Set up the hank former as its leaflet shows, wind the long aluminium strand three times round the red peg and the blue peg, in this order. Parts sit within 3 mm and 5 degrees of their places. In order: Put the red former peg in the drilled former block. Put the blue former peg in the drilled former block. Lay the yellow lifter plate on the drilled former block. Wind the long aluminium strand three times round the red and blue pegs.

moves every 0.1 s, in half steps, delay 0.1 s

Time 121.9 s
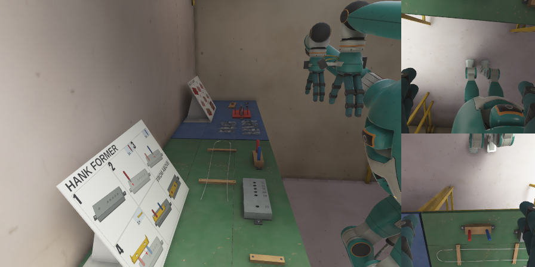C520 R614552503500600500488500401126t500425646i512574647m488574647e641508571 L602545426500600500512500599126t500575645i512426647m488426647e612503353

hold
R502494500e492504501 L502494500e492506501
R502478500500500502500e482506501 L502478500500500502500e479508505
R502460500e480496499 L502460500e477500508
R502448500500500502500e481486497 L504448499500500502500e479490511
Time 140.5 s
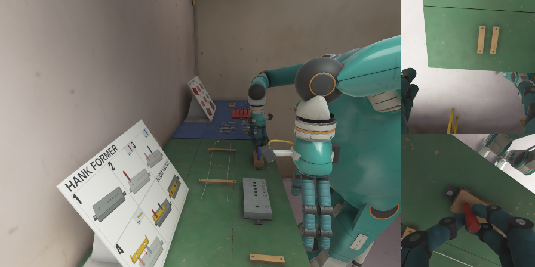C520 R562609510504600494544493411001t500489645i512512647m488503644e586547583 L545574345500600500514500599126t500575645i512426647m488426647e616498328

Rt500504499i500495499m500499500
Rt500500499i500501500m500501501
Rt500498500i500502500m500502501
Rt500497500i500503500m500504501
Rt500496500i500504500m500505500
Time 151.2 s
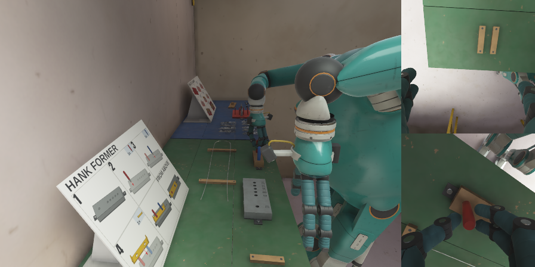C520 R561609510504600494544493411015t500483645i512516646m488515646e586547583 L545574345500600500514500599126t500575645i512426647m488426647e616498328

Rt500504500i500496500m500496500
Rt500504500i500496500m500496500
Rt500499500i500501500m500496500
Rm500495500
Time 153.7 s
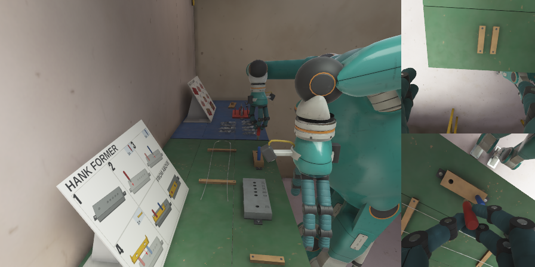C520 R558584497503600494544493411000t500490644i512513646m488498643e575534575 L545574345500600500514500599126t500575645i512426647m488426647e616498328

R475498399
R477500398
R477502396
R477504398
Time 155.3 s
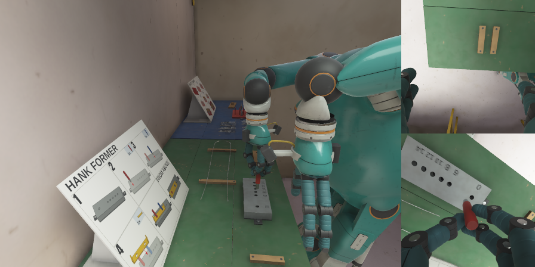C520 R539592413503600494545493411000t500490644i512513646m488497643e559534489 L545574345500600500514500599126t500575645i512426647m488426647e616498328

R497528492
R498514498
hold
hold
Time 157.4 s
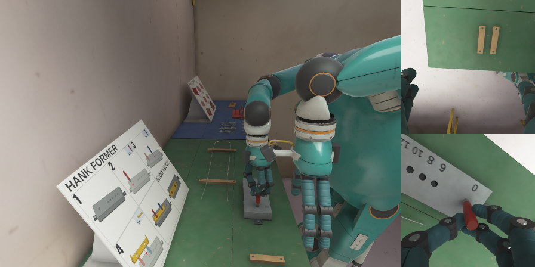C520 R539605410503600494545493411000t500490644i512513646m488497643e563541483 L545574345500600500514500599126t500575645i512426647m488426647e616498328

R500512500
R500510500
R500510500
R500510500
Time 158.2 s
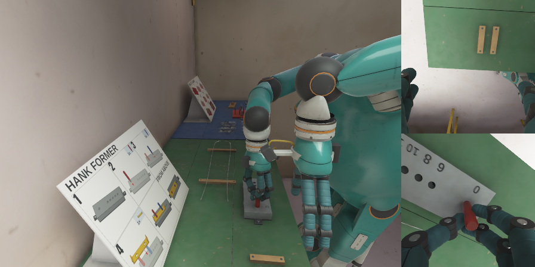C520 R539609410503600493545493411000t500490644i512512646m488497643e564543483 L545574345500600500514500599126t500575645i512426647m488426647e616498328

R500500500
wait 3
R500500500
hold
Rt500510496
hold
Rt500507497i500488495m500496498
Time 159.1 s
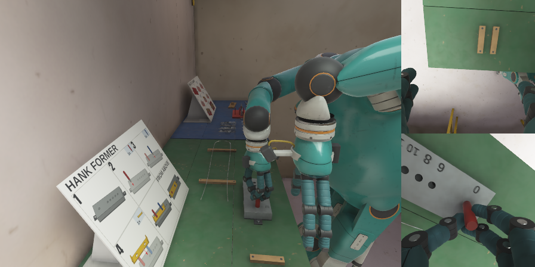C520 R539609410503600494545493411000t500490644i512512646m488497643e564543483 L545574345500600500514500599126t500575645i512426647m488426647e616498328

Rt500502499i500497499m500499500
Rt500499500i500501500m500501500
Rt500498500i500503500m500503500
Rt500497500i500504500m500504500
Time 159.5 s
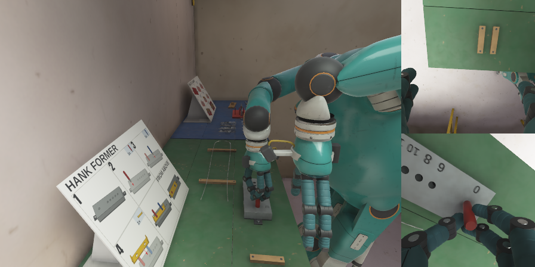C520 R539609410503600494545493411001t500488644i512514646m488498644e564543483 L545574345500600500514500599126t500575645i512426647m488426647e616498328

Rt500496500i500504500m500506500
Rt500486500i500513500m500521502
Rt500488501i500509501m500522503
Rm500519503
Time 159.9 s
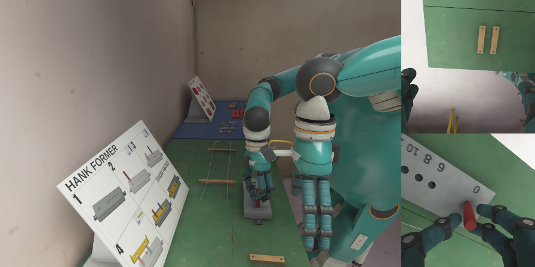C520 R539609410503600494545493411018t500480645i512521646m488510644e563543483 L545574345500600500514500599126t500575645i512426647m488426647e616498328

hold
hold
Rm500502500
R500496500
R500478500m500501500
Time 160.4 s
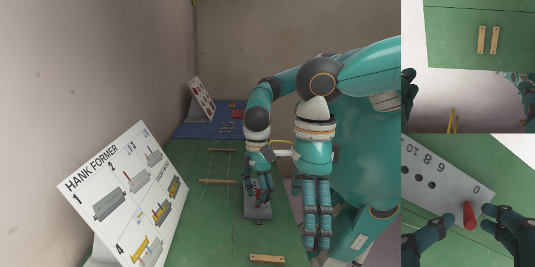C520 R539609410503600494545493411033t500474645i512525647m488524647e564543483 L545574345500600500514500599126t500575645i512426647m488426647e616498328

R500456502
R501434508
R505424521
R512442553
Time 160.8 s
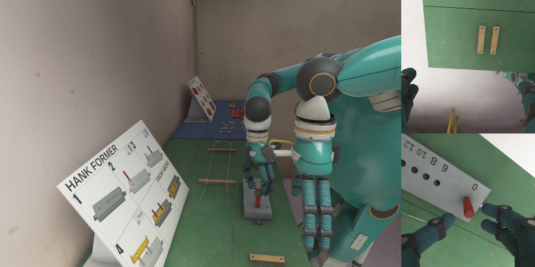C520 R539600410502600493545493411033t500474645i512525647m488524647e562538484 L545574345500600500514500599126t500575645i512426647m488426647e616498328

R519466584
R521486600
R521494602
R523498602
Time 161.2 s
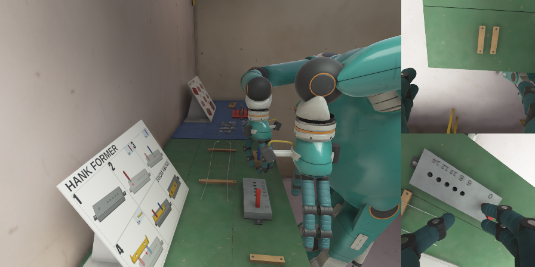C520 R542591426502600493545493411033t500474645i512525647m488524647e555535503 L545574345500600500514500599126t500575645i512426647m488426647e616498328

R523500602
R521500602
R521500602
R521498600502500498500
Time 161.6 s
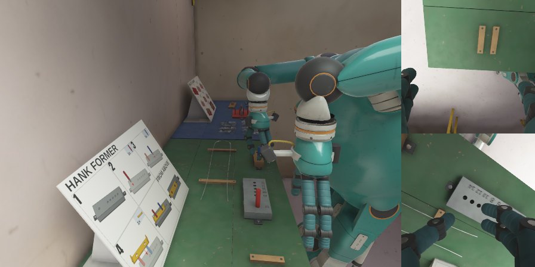C520 R547590449502600493545493411033t500474645i512525647m488524647e554536526 L545574345500600500514500599126t500575645i512426647m488426647e616498328

R521498600
R523498602
R523500600
R520500592
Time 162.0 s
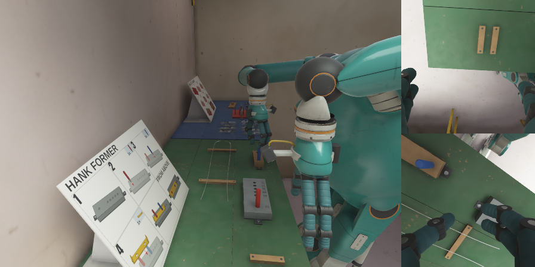C520 R552590471502600493545493411033t500474645i512525647m488524647e558536548 L545574345500600500514500599126t500575645i512426647m488426647e616498328

R516502581
R514514565
R511524545
R505528523
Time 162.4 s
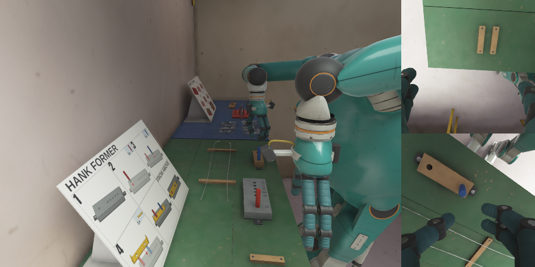C520 R556591489503600493545493411033t500474645i512525647m488524647e567536566 L545574345500600500514500599126t500575645i512426647m488426647e616498328

R501524508
R500514502
hold
hold
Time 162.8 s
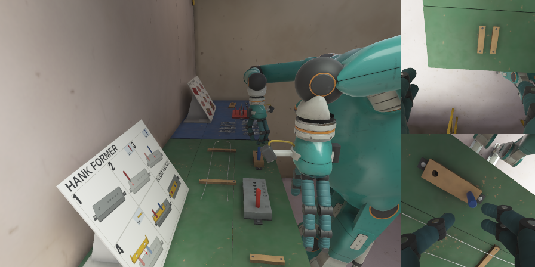C520 R557596492503600494545493411033t500474645i512525647m488524647e570539568 L545574345500600500514500599126t500575645i512426647m488426647e616498328

R500504498t500501500i500498500m500499500
R503518493t500502499i500497499
R508536489t500507498i500493498m500494499
R508546489t500502500i500498500m500499500
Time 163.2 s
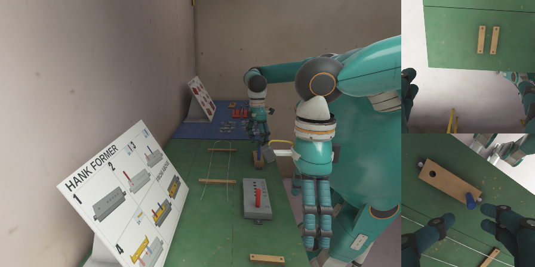C520 R557600491503600494545493411029t500476645i512522646m488523646e570541567 L545574345500600500514500599126t500575645i512426647m488426647e616498328

R505548493t500507499i500494499m500494499
R502538498t500499501i500501500m500500501
R500528500t500504499i500496499m500496499
R500514500t500498501i500502501m500501501
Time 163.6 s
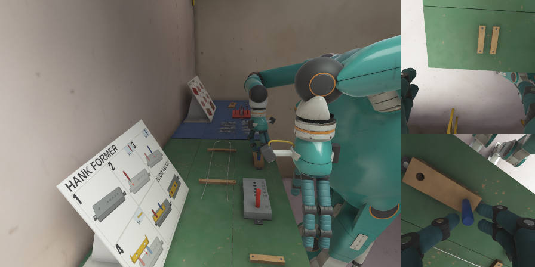C520 R558608490503600494545493411023t500480645i512519646m488520646e570546566 L545574345500600500514500599126t500575645i512426647m488426647e616498328

Rt500498501m500501500
R500500500
hold
Rt500504500i500496500m500496500
Rt500505500i500495500m500495500
Rt500505500i500495500
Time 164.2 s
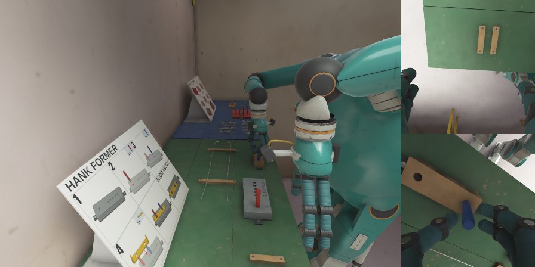C520 R558609490503600494545493411022t500480646i512519647m488519647e570547566 L545574345500600500514500599126t500575645i512426647m488426647e616498328

Rt500505500i500495500m500495500
Rt500505500i500495500m500495500
Rt500505500i500495500m500495500
Rt500505500i500494500m500495500
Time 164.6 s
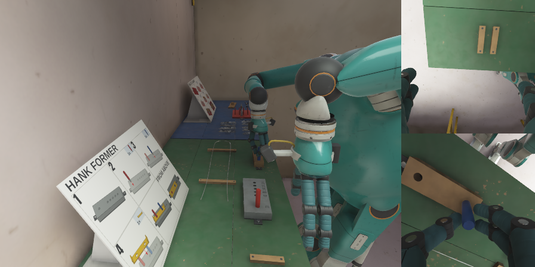C520 R558609490503600494545493411012t500485645i512514647m488514647e570547566 L545574345500600500514500599126t500575645i512426647m488426647e616498328

Rt500500499i500499500m500495500
Rt500499499m500495500
Rm500495500
Rt500501500i500497499m500499500
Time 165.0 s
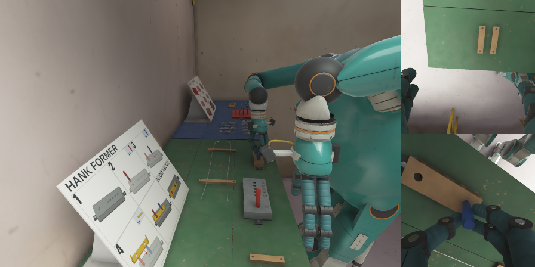C520 R558609490503600494545493411007t500486645i512513647m488509647e570547566 L545574345500600500514500599126t500575645i512426647m488426647e616498328

Rt500508498i500492498m500496498
Rt500514494i500488495m500492495
Rt500515493i500487494m500491495
Rt500514494i500485494
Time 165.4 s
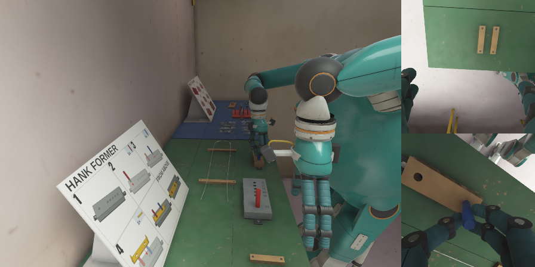C520 R558609490503600494545493411002t500488645i512512647m488504645e570547566 L545574345500600500514500599126t500575645i512426647m488426647e616498328

Rt500512495
Ri500483493m500497499
hold
Rt500512494
R500496500t500513494i500482492m500496498
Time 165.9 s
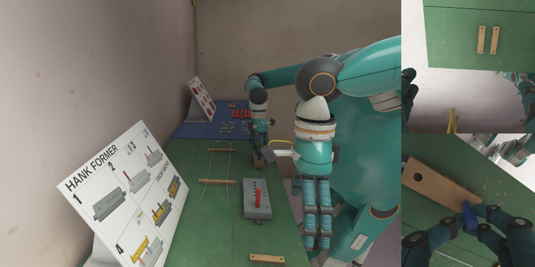C520 R558609490503600494545493411000t500490644i512512647m488499643e570547566 L545574345500600500514500599126t500575645i512426647m488426647e616498328

R500478500
R500456500
R500432500
R499416496
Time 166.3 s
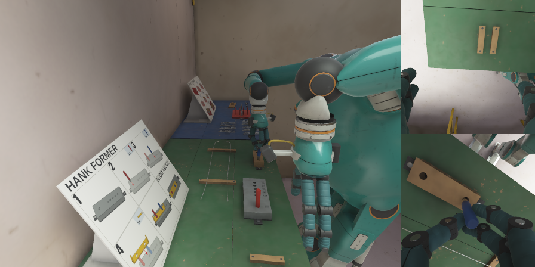C520 R558602490503600494545493411000t500490644i512512647m488499643e570544567 L545574345500600500514500599126t500575645i512426647m488426647e616498328

R495414481
R488424459
R482452432500500498500
R475480411
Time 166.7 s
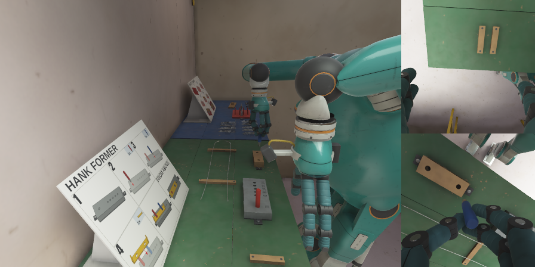C520 R556585484503600494545493411000t500490644i512512647m488499643e565535562 L545574345500600500514500599126t500575645i512426647m488426647e616498328

R474498403
R473502401
R473506401
R474510405
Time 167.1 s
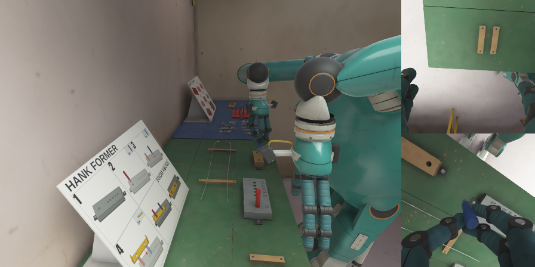C520 R550585459504600494545493411000t500490644i512512647m488499643e555534536 L545574345500600500514500599126t500575645i512426647m488426647e616498328

R472514405
R474516405
R477516412
R478520422
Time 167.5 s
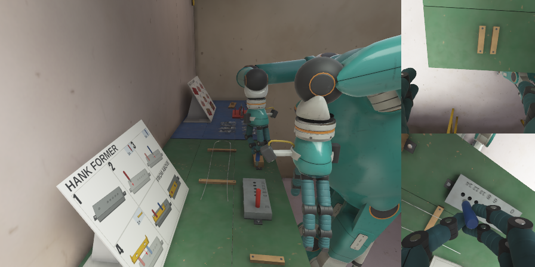C520 R545587441504600494545493411000t500490644i512512647m488499643e553534521 L545574345500600500514500599126t500575645i512426647m488426647e616498328

R483528442
R488534461
R493534481
R497528492
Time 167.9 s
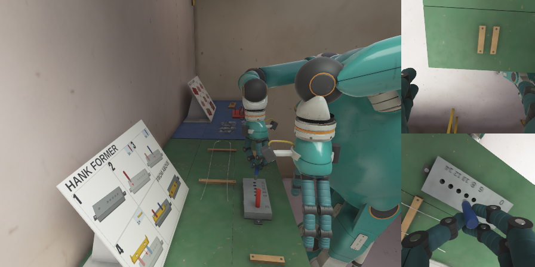C520 R542594430504600494545493411000t500490644i512512647m488499643e554536507 L545574345500600500514500599126t500575645i512426647m488426647e616498328

R500514498
Ri500481491
hold
hold
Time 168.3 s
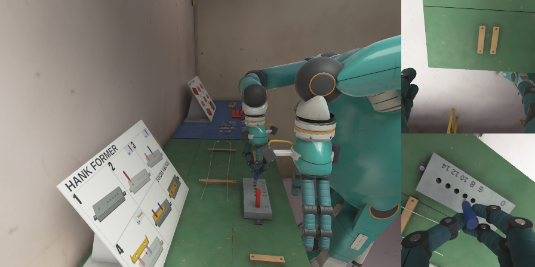C520 R541597429503600494545493411000t500490644i512512647m488499643e555538506 L545574345500600500514500599126t500575645i512426647m488426647e616498328

R500502500
R500504502498500498500
R498508502497500496500
R498510502495502495500
R500512500
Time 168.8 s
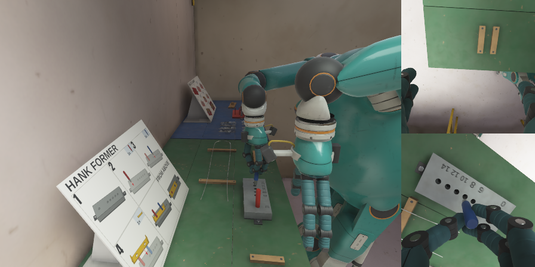C520 R541598430505600493545491411000t500490644i512512647m488499643e555539506 L545574345500600500514500599126t500575645i512426647m488426647e616498328

R500510502497500496500
R500510502497498496500
R498510500
R498512500
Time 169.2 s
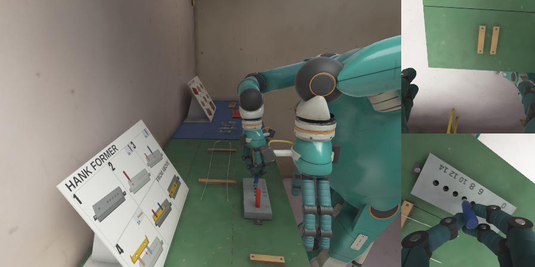C520 R541600430508599490544488411000t500490644i512512647m488499643e555541508 L545574345500600500514500599126t500575645i512426647m488426647e616498328

R500512500
R500512500
R500510500
R500510500
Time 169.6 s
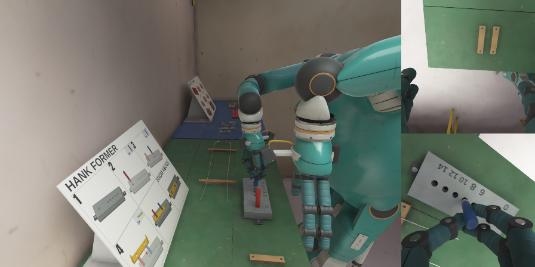C520 R541603430508599490544487411000t500490644i512512647m488499643e555543508 L545574345500600500514500599126t500575645i512426647m488426647e616498328

R500510500
R500512500
R500510500
R500510500
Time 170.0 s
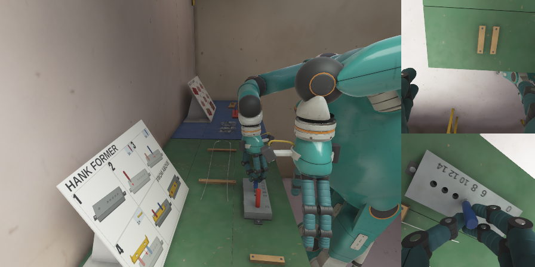C520 R541605430508599490544487411000t500490644i512512647m488499643e556544507 L545574345500600500514500599126t500575645i512426647m488426647e616498328

R500510500
R502512500
R502512500
R500510500
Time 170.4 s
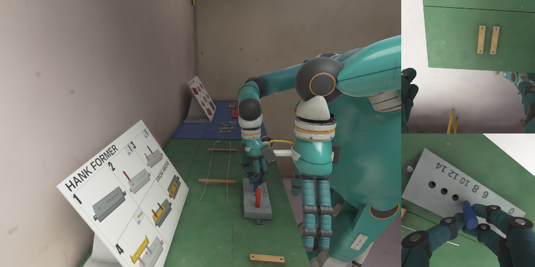C520 R541608430508599490545487411000t500490644i512512647m488499643e556545507 L545574345500600500514500599126t500575645i512426647m488426647e616498328

R498506500t500512495i500480491
hold
R500502500
hold
Rt500511495i500482492
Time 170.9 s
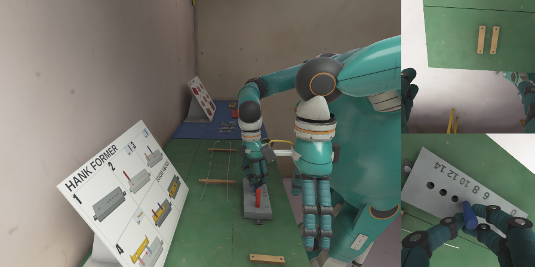C520 R541609430508599490544487411000t500490645i512512647m488499643e556546507 L545574345500600500514500599126t500575645i512426647m488426647e616498328

Rt500505498i500492497m500499499
Rt500499500i500501500m500501500
Rt500498500i500502500m500502500
Rt500497500i500503500m500503500
Rt500496500i500503500m500504500
Rt500489500i500509499m500515502
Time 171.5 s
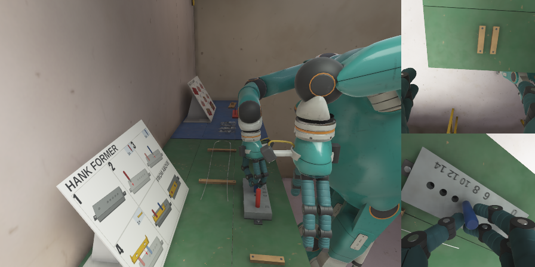C520 R541609430508599490544487411003t500487645i512515647m488501642e556546507 L545574345500600500514500599126t500575645i512426647m488426647e616498328

Rt500484500i500514499m500523503
Ri500511499m500522503
Rt500492501
Rm500508501
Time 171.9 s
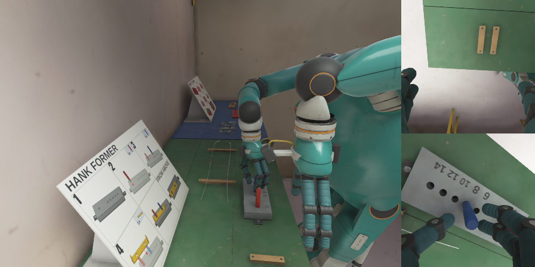C520 R541609430508599490544487411035t500473645i512527646m488522645e556546507 L545574345500600500514500599126t500575645i512426647m488426647e616498328

Rm500504501
hold
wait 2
R500486500
R500464500
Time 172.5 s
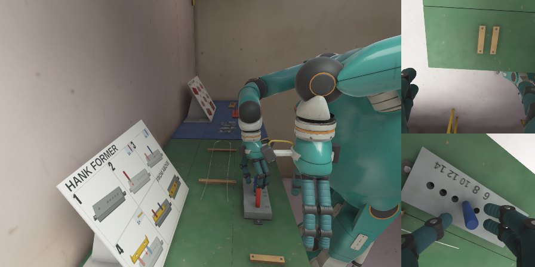C520 R541609430508599490544487411040t500471646i512528646m488527647e556546507 L545574345500600500514500599126t500575645i512426647m488426647e616498328

R497440505
R492426511
R472440530500504502500
R449468554501510506500
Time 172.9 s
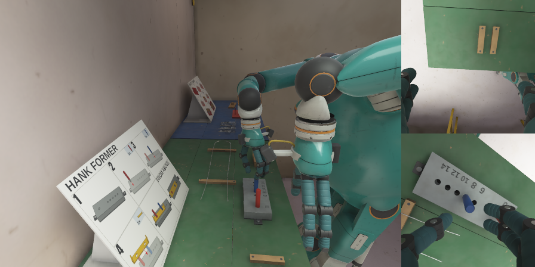C520 R540598431508599490544487411040t500471646i512528646m488527647e555540509 L545574345500600500514500599126t500575645i512426647m488426647e616498328

R438492570501514508500
R434504574501516510500
R432510573504516512500
R432512573504516512500
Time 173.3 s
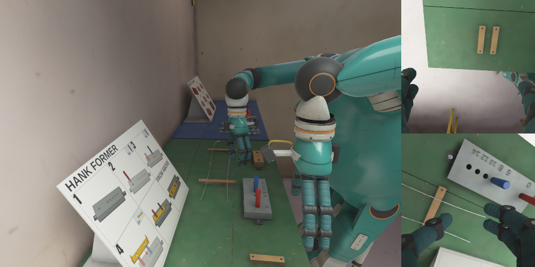C520 R528594445501599490536490407040t500471646i512528646m488527647e553537520 L545574345500600500514500599126t500575645i512426647m488426647e616498328

R432512573502516512500
R434510572501516510500
R434510574501516510500
R434510572502516512500
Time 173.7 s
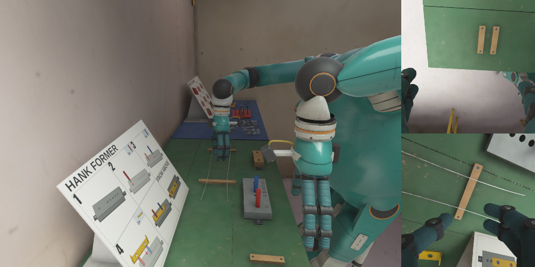C520 R512596461492599492525495403040t500471646i512528646m488527647e554537530 L545574345500600500514500599126t500575645i512426647m488426647e616498328

R432510573502516512500
R432510573502516512500
R432512573504516512500
R434512572504516512500
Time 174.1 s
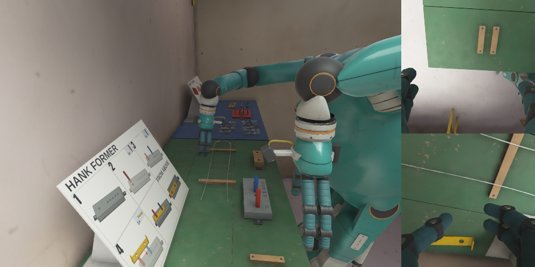C520 R497599477483598495514497401040t500471646i512528646m488527647e555537537 L545574345500600500514500599126t500575645i512426647m488426647e616498328

R437510568501514510500
R444508561501510508500
R453512551501508506500
R463520540
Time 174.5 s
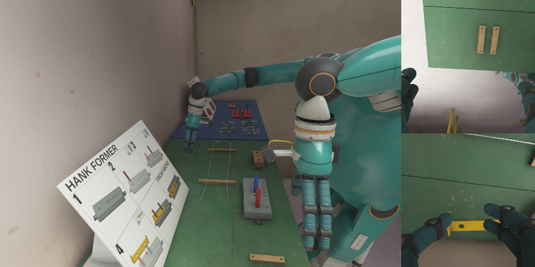C520 R483601492476597499504500400040t500471646i512528646m488527647e556538539 L545574345500600500514500599126t500575645i512426647m488426647e616498328

R477524524
R489526510
R496518503
hold
